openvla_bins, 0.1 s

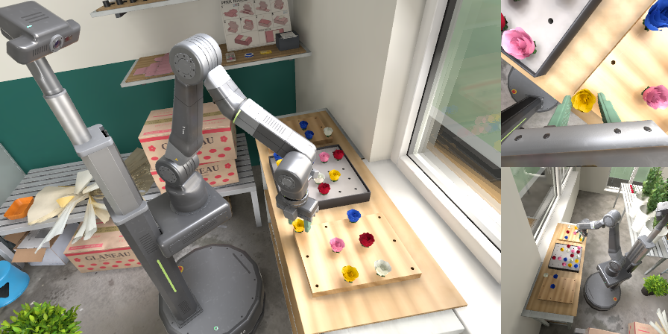R 148 171 855, 19 71 68, 79 30 -54, 45. Base. Camera 751, -12 -78 -62

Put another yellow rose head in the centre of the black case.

128 131 130 128 128 128 102 128 128 128
